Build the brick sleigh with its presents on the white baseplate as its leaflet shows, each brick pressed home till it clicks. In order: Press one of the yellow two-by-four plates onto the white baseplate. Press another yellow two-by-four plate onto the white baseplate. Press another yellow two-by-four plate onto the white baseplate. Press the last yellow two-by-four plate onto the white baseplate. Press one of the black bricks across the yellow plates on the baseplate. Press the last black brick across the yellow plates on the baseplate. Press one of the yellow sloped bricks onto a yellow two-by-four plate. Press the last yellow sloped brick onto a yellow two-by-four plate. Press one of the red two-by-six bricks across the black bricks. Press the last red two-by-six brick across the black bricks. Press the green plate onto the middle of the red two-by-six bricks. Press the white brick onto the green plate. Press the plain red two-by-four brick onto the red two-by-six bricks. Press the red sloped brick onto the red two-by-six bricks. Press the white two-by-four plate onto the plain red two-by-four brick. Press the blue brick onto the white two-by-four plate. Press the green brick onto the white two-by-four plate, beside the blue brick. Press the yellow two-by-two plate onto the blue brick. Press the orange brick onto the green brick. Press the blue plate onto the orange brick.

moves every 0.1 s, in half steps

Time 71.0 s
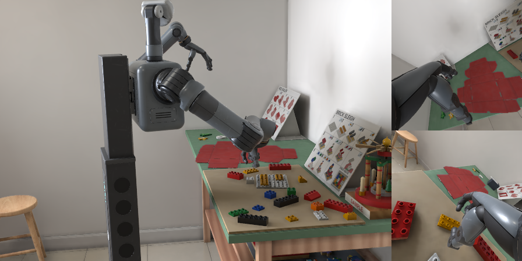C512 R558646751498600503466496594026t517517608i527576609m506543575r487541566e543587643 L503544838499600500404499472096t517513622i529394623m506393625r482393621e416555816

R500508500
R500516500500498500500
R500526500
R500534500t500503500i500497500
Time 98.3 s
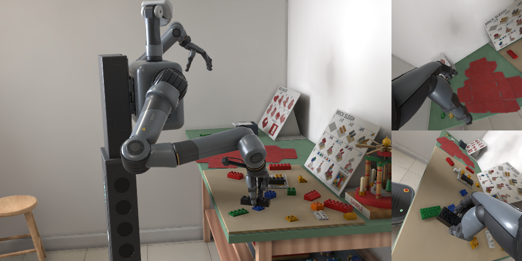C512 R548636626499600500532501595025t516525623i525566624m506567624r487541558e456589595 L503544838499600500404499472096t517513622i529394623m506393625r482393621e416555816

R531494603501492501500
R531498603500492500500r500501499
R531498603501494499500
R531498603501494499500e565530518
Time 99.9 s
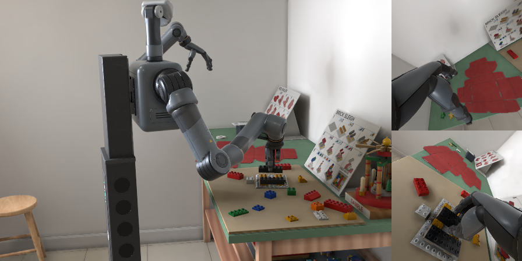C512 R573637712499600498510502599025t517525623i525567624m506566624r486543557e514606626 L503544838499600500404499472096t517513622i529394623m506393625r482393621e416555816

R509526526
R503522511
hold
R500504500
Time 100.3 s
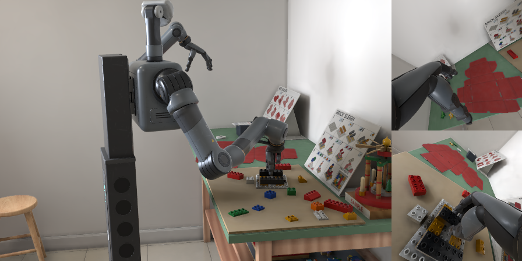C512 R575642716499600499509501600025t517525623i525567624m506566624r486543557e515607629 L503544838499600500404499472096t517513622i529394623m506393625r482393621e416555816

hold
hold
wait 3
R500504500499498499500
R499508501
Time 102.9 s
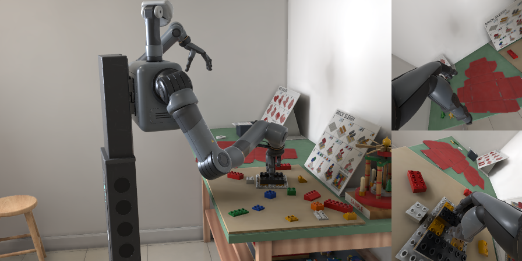C512 R575645717500600498508502600028t517522623i525567624m506566624r486543557e515607630 L503544838499600500404499472096t517513622i529394623m506393625r482393621e416555816

Rt500499500i500502500m500502500
R498498496t500498500i500502500m500502500 L500498497
Rt500493500i501508500m500509500r500499504 L501500499
Rt500495500r500498506
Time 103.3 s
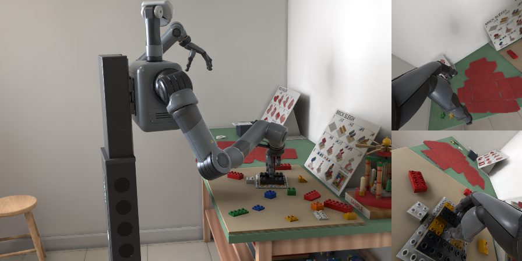C512 R575645717500600498508502600036t517519623i526571624m506571624r486543557e515607630 L503543838499600500404499472096t517513622i529394623m506393625r482393621e416555816

Rr500498507
Rr500499505
R499498501t500500501m500501501r500499504 L497500500
R499488501
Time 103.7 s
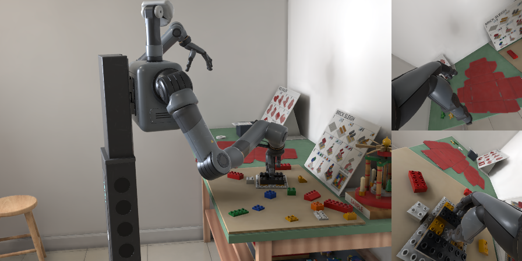C512 R575645717500600498508502600044t517516623i526576624m506577624r487540565e515607630 L503544838499600500404499472096t517513622i529394623m506393625r482393621e416555816

R501476499t500501500 L500500500
R508464485500504500500
R515460471500510500500t500499500i500502501m500501500
R525470445500520500500t500499500
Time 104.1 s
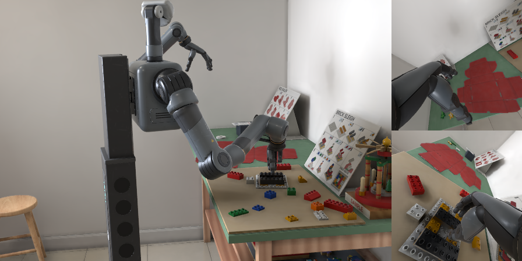C512 R576638714500600498512502599044t517516623i526577624m506577625r487540566e515606628 L503544838499600500404499472096t517513622i529394623m506393625r482393621e416555816

R537486423501528499500i500501500
R542498409500534500500
R544500406500536500500
R546500404500536500500
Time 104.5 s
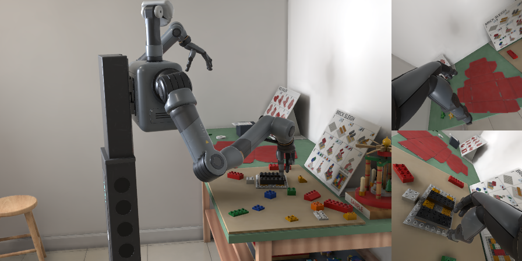C512 R585636695500600499535501594046t517516624i526578625m506578625r487540566e510606620 L503544838499600500404499472096t517513622i529394623m506393625r482393621e416555816

R546500404500536500500e475498477
R544500406500534500500e478498483
R544502406500534500500
R546502404499536499500
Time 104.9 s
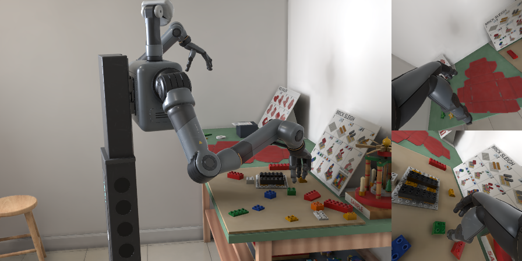C512 R596636674499600500559501581046t517516624i526578624m506578625r487540566e506605615 L503544838499600500404499472096t517513622i529394623m506393625r482393621e416555816

R546500404499536499500
R544500406500536500500
R543500407500536500500
R544500406499534499500
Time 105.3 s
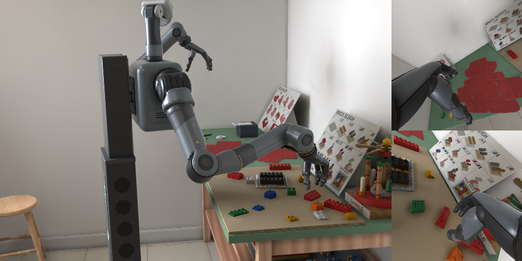C512 R606636654499600500579501562046t517516624i526578624m506578625r487540566e505604612 L503544838499600500404499472096t517513622i529394623m506393625r482393621e416555816

R544500406499534499500
R544500406500536500500
R544500406500536500500
R542500411499534499500
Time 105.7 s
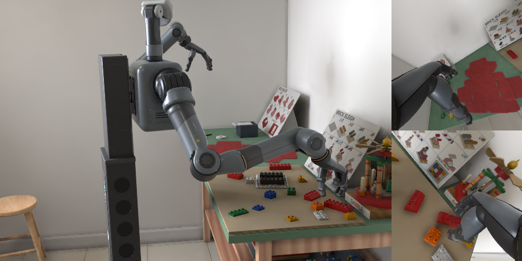C512 R616636633499600500592501538046t517516624i526578624m506578625r487540566e508602610 L503544838499600500404499472096t517513622i529394623m506393625r482393621e416555816

R539502417499532499500
R533514430499526499500
R527524446499520499500
R518526465499514499500
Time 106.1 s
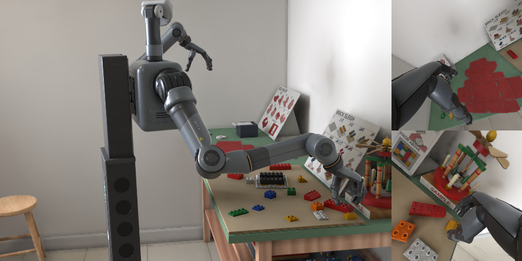C512 R624639617499600500598501519046t517516624i526578624m506578625r487540566e512600611 L503544838499600500404499472096t517513622i529394623m506393625r482393621e416555816

R510522480500508500500
R502514491
hold
R500500500499500499500
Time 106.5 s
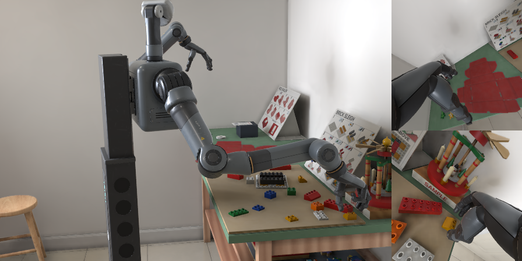C512 R625642614499600500599501516046t517516624i526578624m506578625r487540566e513600611 L503544838499600500404499472096t517513622i529394623m506393625r482393621e416555816

hold
hold
R501506499
R501512499
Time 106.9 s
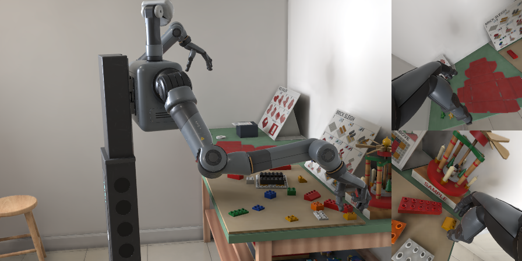C512 R625643614500600499599500515046t517516624i526578624m506578625r487540566e513600611 L503544838499600500404499472096t517513622i529394623m506393625r482393621e416555816

R501522499
R500528500t500503500i500498500m500497500
R500524500t500505500i500495500m500495500
R500516500t500505500m500494500
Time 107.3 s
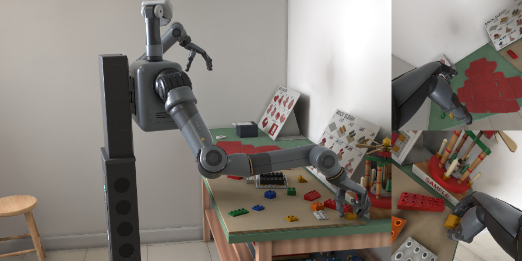C512 R625648614500600499599500516041t517518624i526576625m506575625r487540566e513600613 L503544838499600500404499472096t517513622i529394623m506393625r482393621e416555816

Rt500504500i500495500m500494500
Rt500504500i500496500m500494500
Rt500504500i500496500m500494500
Rt500504500i500496500m500494500
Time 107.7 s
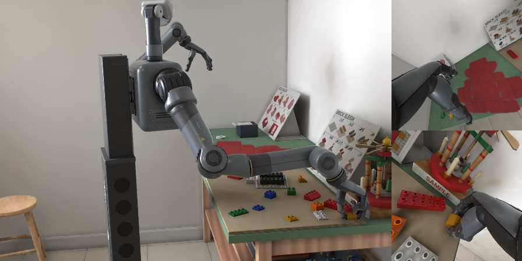C512 R625649614500600499599500516030t517522624i526570624m506568625r487540566e513601613 L503544838499600500404499472096t517513622i529394623m506393625r482393621e416555816

Rt500499500i500496500m500499499
Ri500496500
Rt500509498m500495498
Rt502527493i499491497m500487496r500500498
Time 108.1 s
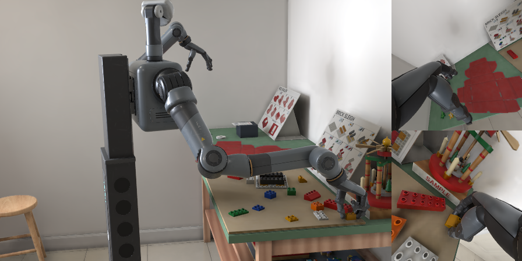C512 R625649614500600499599500516029t517522624i525567625m506567624r487540566e513601613 L503544838499600500404499472096t517513622i529394623m506393625r482393621e416555816

Rt504540485i499484494m500481492r500500497
R500494500t505542482i498481493m500479491r500500497
R499484501500498500500i498480493m500478490r500500497
R496470507500494500500r500500497
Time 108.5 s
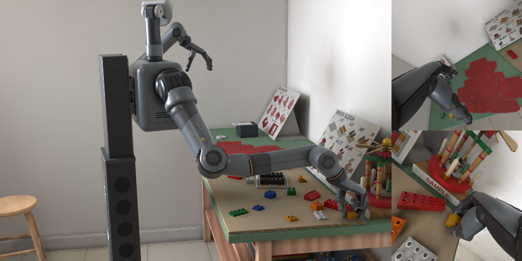C512 R625647614500600499599500516025t517525623i525567624m506566625r487540563e513600612 L503544838499600500404499472096t517513622i529394623m506393625r482393621e416555816

R491458516500488500500r500500497
R483454531500476500500r500500497
R477458544500466500500
R477470549500464500500r500501498
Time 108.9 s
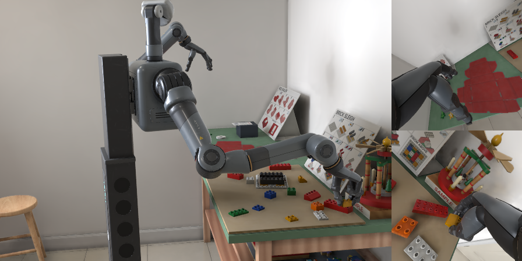C512 R622638621500600499595500532025t517525623i525567624m506566625r487540559e511599609 L503544838499600500404499472096t517513622i529394623m506393625r482393621e416555816

R476482551501462501500e498500496
R476494551501462501500
R475498552500462500500r500501499
R473500551500462500500
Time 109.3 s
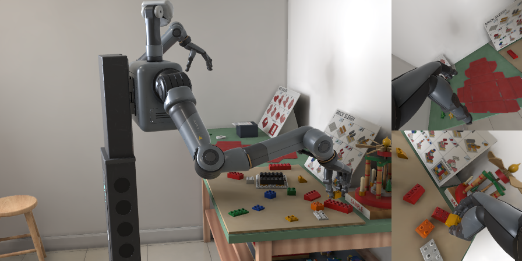C512 R616636632500600499582500558025t517525623i525567624m506566625r487541558e510599608 L504544838499600500404499472096t517513622i529394623m506393625r482393621e416555816

R476500551501462501500
R477498549501462501500
R476498551500462500500
R474500550500464500500
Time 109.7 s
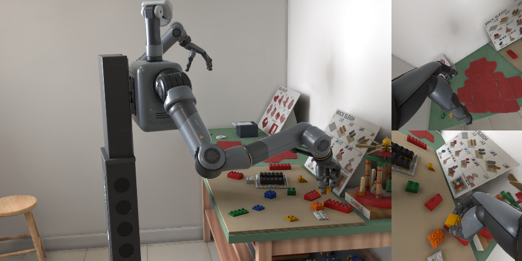C512 R611636643500600499561500579025t517525623i525567624m506566625r487542557e511598607 L503544838499600500404499472096t517513622i529394623m506393625r482393621e416555816

R476500551500464500500
R476500551501462501500
R476500551501462501500
R476500551500462500500
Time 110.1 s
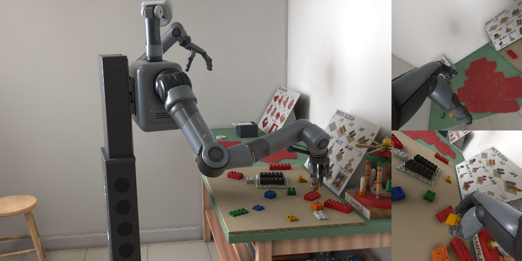C512 R605636654500600500537500593025t517525623i525567624m506566625r487542557e514597608 L503544838499600500404499472096t517513622i529394623m506393625r482393621e416555816

R474500550500462500500
R474498550500462500500
R476500551501464501500
R475500552501464501500
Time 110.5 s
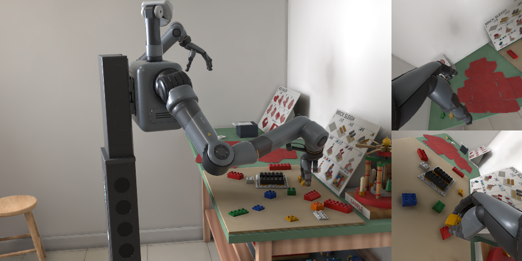C512 R599636665500600500509500600025t517525623i525567624m506566625r487542557e518597611 L503544838499600500404499472096t517513622i529394623m506393625r482393621e416555816

R475500552499462501500
R475500552500462500500
R476500551500462500500
R474500550500462500500
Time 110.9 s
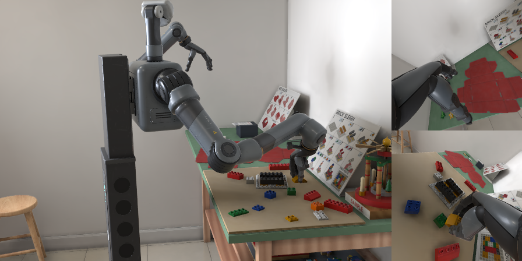C512 R594636676500600500480500598025t517525623i525567624m506566625r487542557e523596615 L503544838499600500404499472096t517513622i529394623m506393625r482393621e416555816

R476500551501462501500
R476500551501464501500
R476498551500464500500
R473498551500462500500
